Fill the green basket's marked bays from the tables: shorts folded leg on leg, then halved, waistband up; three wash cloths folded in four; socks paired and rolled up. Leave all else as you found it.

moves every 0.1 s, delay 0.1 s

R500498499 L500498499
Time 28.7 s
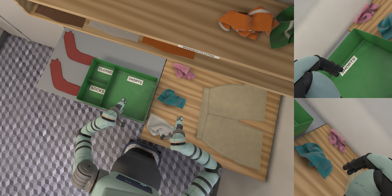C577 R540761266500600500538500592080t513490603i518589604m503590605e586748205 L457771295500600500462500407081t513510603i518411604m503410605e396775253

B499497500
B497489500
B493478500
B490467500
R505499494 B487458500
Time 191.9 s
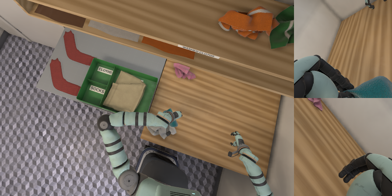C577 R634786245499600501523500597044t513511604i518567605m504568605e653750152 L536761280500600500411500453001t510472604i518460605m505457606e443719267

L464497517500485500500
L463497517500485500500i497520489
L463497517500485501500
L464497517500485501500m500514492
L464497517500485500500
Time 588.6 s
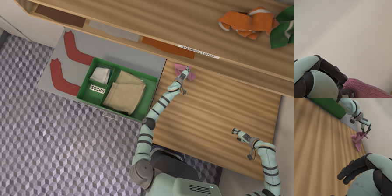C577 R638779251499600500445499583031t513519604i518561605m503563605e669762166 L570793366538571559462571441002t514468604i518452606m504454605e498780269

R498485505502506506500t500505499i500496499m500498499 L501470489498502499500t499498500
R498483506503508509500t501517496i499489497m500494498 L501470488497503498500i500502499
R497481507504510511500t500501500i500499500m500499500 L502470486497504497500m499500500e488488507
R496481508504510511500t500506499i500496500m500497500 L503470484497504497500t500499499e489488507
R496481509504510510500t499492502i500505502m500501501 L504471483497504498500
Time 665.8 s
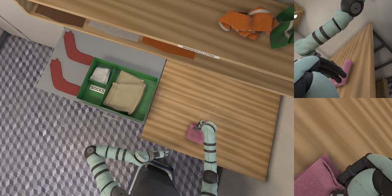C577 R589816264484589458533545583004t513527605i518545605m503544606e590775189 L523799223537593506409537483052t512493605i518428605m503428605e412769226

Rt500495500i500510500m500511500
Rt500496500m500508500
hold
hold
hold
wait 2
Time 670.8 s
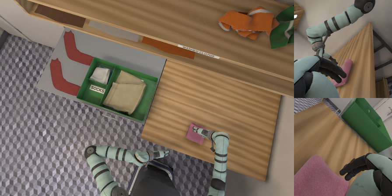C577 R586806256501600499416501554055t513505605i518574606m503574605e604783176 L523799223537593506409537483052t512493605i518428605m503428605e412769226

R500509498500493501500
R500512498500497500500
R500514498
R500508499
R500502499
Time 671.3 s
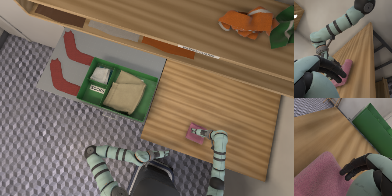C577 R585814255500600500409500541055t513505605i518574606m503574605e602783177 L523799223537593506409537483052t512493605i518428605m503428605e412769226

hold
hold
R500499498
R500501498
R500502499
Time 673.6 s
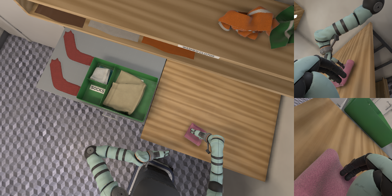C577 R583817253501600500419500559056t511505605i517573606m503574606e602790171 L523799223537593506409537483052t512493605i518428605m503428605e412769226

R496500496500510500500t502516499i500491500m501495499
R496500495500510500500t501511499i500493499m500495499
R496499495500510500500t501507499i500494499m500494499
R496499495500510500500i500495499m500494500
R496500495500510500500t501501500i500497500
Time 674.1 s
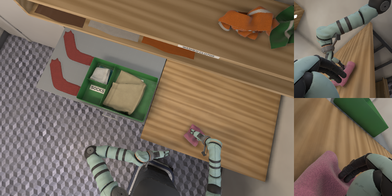C577 R581817251500600500432500573036t512518604i517565605m503568605e601794166 L523799223537593506409537483052t512493605i518428605m503428605e412769226

R496499495500510500500m500497500
R495499495500511500500t500499500m500497500
R495499495500511500500
R496499495500511500500
R496499495500511500500
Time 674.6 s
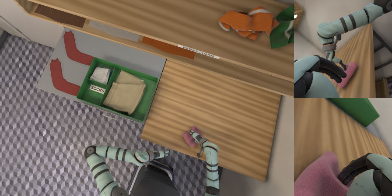C577 R579817249501600500450500587032t512517604i517562605m504562605e600798162 L523799223537593506409537483052t512493605i518428605m503428605e412769226

R495499495500511500500t501499500
R495500495500511500500
R495499495500511500500i501500500e491508496
R495499495500511500500
R495500494500511500500
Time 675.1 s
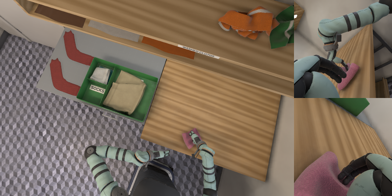C577 R576817246500600500470500595033t512516604i518562605m504562605e597802160 L523799223537593506409537483052t512493605i518428605m503428605e412769226

R495499494500510500500
R495499494500511500500
R496499494500511500500
R495499494500511500500
R495499494500511500500
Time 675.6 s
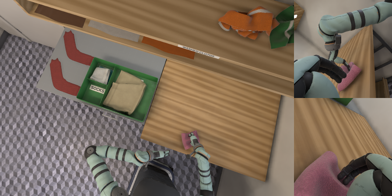C577 R574817244500600500491500600033t512516604i518563605m504562605e593805157 L523799223537593506409537483052t512493605i518428605m503428605e412769226

R495499494500510500500
R495499493500510500500e495503497
R495500493500510500500e501500498
R495500493500510500500e498501498
R495499493500510500500e493503498
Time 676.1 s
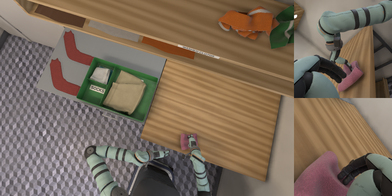C577 R571817241500600500509500600033t512516604i518563605m504562605e589807156 L523799223537593506409538483052t512493605i518428605m503428605e412769226

R495499493500510500500e496502499
R495499493500510500500e501500500
R496500493500508500500e502500500
R496499493500506500500e501500500
R496499493500504500500e501500500
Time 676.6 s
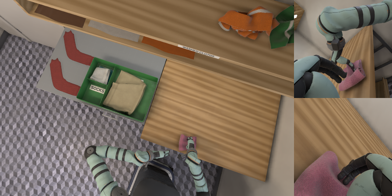C577 R568817237500600500528500596033t512517604i518563605m504562605e588808155 L523799223537593506409537483052t512493605i518428605m503428605e412769226

R496499494500503500500e502500499
R497500493
R497499493500501500500
R497499494500502500500
R497499494
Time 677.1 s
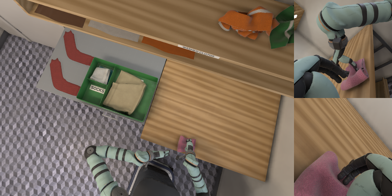C577 R566817234501600500532499595033t512517604i518563605m504562605e587809154 L523799223537593506409537483052t512493605i518428605m503428605e412769226

hold
hold
hold
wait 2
R499500497500502500500e502499501
R499499496500504500500e503499501
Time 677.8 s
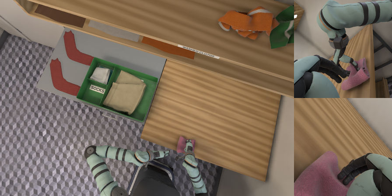C577 R565817233501600500533500594033t512517604i518563605m504562605e586809153 L523799223537593506409537483052t512493605i518428605m503428605e412769226

R499499496500505500500e502499502
R499499496500505501500e501499501
R499499496500505501500e500499501
R499499496500506500500e499499502
R498499496500506500500e499499502
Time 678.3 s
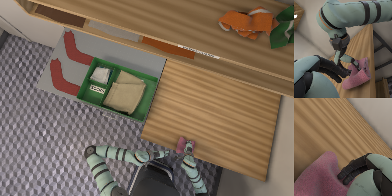C577 R565817232500600500541500591033t512517604i518563605m504562605e587809153 L523799223537593506409537483052t512493605i518428605m503428605e412769226

R499499496500506500500e499500502
R499499496500505500500e498500502
R499499496500505500500e498500502
R499499496500505500500e499499502
R499499497500504500500e500499502
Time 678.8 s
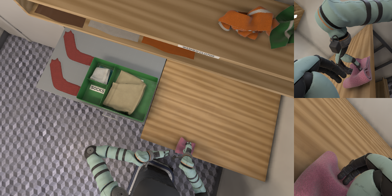C577 R564817230500600500551500586033t512517604i518563605m504562605e585809154 L523799223537593506409537483052t512493605i518428605m503428605e412769226

Re501499501
R500499498500501500500
hold
hold
hold
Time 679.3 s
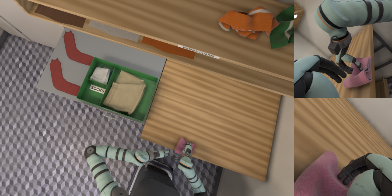C577 R564816230500600500555500584033t512517604i518563605m504562605e585809154 L523799223537593506409537483052t512493605i518428605m503428605e412769226

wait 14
Ri499500500
Rt500497501i500503501m500503501
Rt500492501i500507501m500507501
Rt500490500i500509500m500510500
Rt501491500i500508500m500509500
Rt501493499i500506499m500507499
Rt501495500i500504499m500505500
Rt501496500
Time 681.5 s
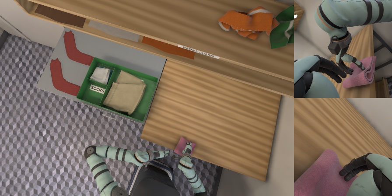C577 R564816229500600500555500584052t512507604i518572606m504572605e585809154 L523799223537593506409537483052t512493605i518428605m503428605e412769226

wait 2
Rt500499500m500501500
Ri499500500
Rm500500501
R500498499t500499500i500499501
Rt500501500
Ri500499501
Rt500504500i500497500m500499499
Rt500508500i500495500m500497499
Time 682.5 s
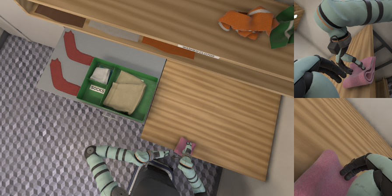C577 R564816229500600500555500584056t513505604i517574606m504574606e585809154 L523799223537593506409537483052t512493605i518428605m503428605e412769226

Rt500513499i500492499m500496499
Rm500496500
Rt500506500i500495500m500496500
Ri500496500m500495500
hold
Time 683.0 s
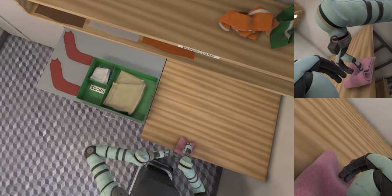C577 R564816229500600500555500584038t513516604i517566605m504569605e585809154 L523799223537593506409537483052t512493605i518428605m503428605e412769226

Rm500497500
R501499500m500498500
Rt500500499m500498500
Rt500500499
Rt500500501
hold
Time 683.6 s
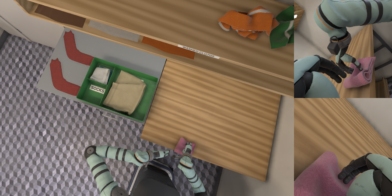C577 R564816230500600500555500584036t513515604i517563605m504565605e585809155 L523799223537593506409537483052t512493605i518428605m503428605e412769226

R500498499
R500497499m500499500e505497503
R500495499t500501499i500499500m500498500e508496504
R501494498e506496504
R500494498e504497504
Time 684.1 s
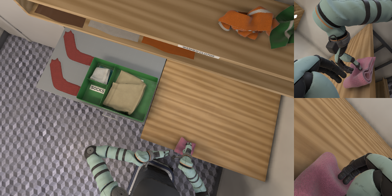C577 R564815230500600500555500584034t513516605i517563605m504563605e586808156 L523799223537593506409537483052t512493605i518428605m503428605e412769226

R500493499500499500500e501498503
R500493499t500497500i500503500m500503500
R500493499t500491500i500509500m500509500
R501493499t500490500i500510500m500510500
R501493499
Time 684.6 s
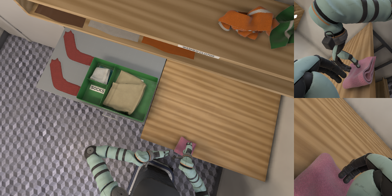C577 R564812230500600500554500584044t513512604i517568605m504568605e586808157 L523799223537593506409537483052t512493605i518428605m503428605e412769226

R501494499500499500500
R501494499
R501494499
R501494499
hold
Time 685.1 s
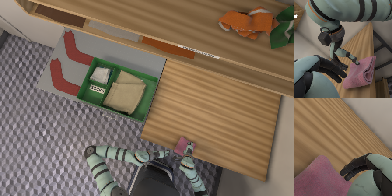C577 R564810230500600500553500585054t513506604i517573605m504573605e584808158 L523799223537593506409537483052t512493605i518428605m503428605e412769226

hold
R500498499
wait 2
R507491499502495499500 L504502498500499500500
R515484499503490499500 L507505497500497500500
R518483498503489499500 L509505496501496500500
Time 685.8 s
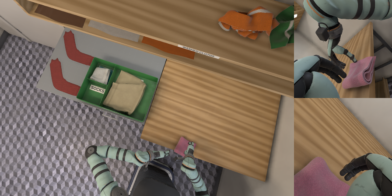C577 R566807230501600502549498587054t513506604i517573605m504573605e586807158 L524800223537593507409538482052t512493605i518428605m503428605e413770226

R519482498503488499500e532488498 L510505496501496500500
R519482498503487499500e534486495 L511506496500496500500
R518484497503487499500e531487491 L511507496500495500500
R518486494504487499500e528489487 L511506494500495500500
R518489492504486499500 L512506492501494499500
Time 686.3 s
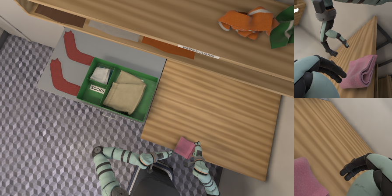C577 R576798229502600508526492596054t513506604i517573605m504573605e602801155 L529804221536593510411538475052t512493605i518428605m503428605e420781224

R518491491503486499500 L513507492502491498500
R518492491502485500500 L514507491502489497500
R519493490501485501500 L515507490503488496500
R519493490501485500500 L515508489503487496500
R519494490502485500500 L515507488503487496500
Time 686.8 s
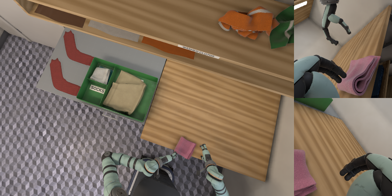C577 R587794225499599513498487599054t513506604i517573605m504573605e615796144 L537809217538590520419543460052t512493605i518428605m503428605e430798214

R519494491502485501500 L515507488503487496500
R518495491502484500500 L515507489503487496500
R516496492502484500500e505497488 L514507490502487496500e523517471
R514496493501485500500e504498492 L512506492503487496500
R512497493501485500500 L510505494503488496500
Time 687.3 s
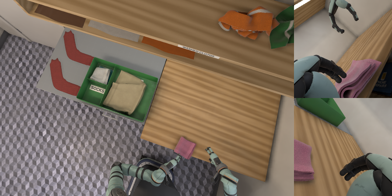C577 R596792220495599516471484594054t513506604i517573605m504573605e621793134 L545813212538587533434550444052t512493605i518428605m503428605e444813195

R511496493501484500500 L509505496504489497500
R510496493501485500500 L509505497504489497500
R508497493500485500500 L509504499504489497500
R506497492499485499500 L508503500504490497500
R505497492500486499500 L508503502504490497500
